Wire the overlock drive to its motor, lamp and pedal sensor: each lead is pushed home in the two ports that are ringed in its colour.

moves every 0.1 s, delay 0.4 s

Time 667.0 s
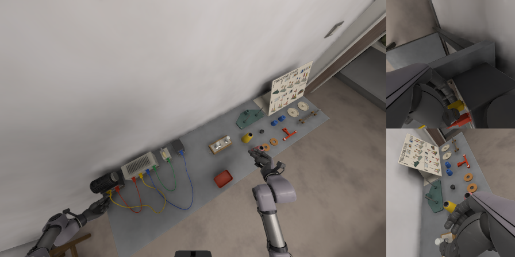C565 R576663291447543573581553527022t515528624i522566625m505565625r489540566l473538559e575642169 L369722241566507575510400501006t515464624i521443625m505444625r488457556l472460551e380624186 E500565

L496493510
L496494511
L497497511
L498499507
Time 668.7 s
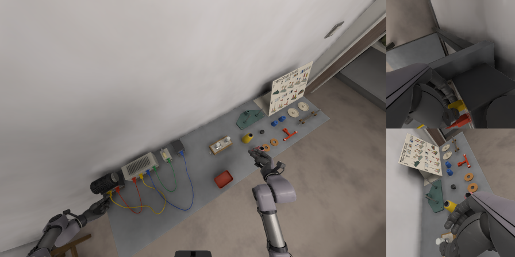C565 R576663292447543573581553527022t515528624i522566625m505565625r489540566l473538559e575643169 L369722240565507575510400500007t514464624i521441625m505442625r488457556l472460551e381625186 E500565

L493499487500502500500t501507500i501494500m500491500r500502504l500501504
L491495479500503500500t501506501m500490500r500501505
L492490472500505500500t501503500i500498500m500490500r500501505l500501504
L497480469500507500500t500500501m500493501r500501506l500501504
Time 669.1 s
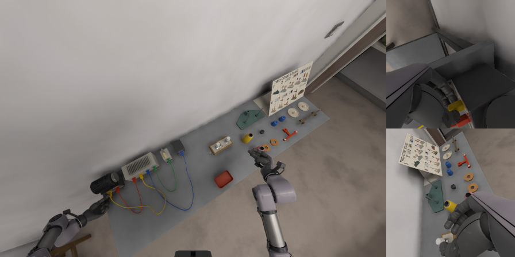C565 R576663292447543573580553527022t515528624i522566625m505565625r489540566l473538559e575643169 L369722240565507575510401501011t514466624i522440625m505442625r488457556l472460551e381625186 E500565

L502470471500509500500t500499500m500500501l500501504
L506468473500509500500m500503500r500501504
L506472478500508499500m500504500l500501502
L506479484501507499500
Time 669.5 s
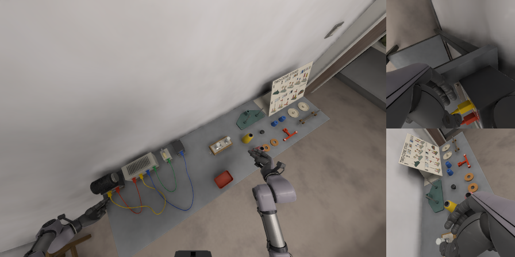C565 R576663292447543573580553527022t515528624i522566625m505565625r489540566l473538559e575643169 L366720232569507572510401500024t515472624i522434625m505433625r488458560l473461555e380623186 E500565

L503486490501505499500
L502493495
hold
L500500499
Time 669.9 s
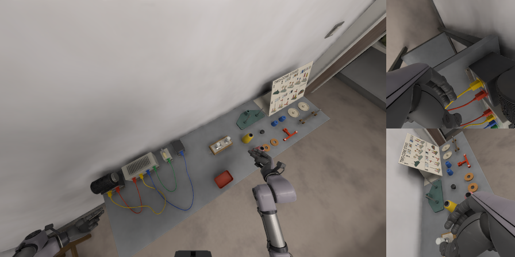C565 R576663292447543573580553527022t515528624i522566625m505565625r489540566l473538559e575643169 L368708221577508563510401500023t515471624i522434625m505433625r489460565l473462559e372608176 E500565

hold
hold
hold
hold
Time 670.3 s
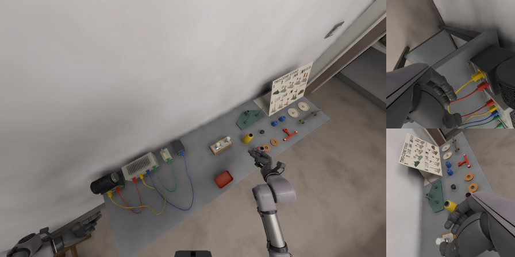C565 R576663292447543573580553527022t515528624i522566625m505565625r489540566l473538559e575643169 L369704218580507560510400498022t515471624i522434625m505434625r489460566l473463559e370604176 E500565

hold
hold
hold
hold
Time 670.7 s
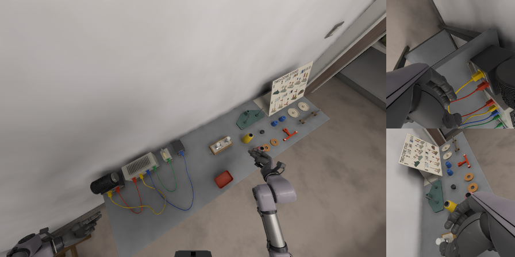C565 R576663292447543573581553527022t515528624i522566625m505565625r489540566l473538559e575643169 L369704218580507560510400498022t515471624i522434625m505434625r489460566l473463559e370604176 E500565

hold
hold
hold
hold
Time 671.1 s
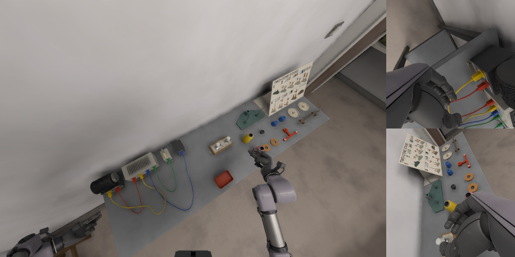C565 R576663292447543573580553527022t515528624i522566625m505565625r489540566l473538559e575643169 L369704218580507560509400498022t515471624i522434625m505434625r489460566l473463559e370604176 E500565

done
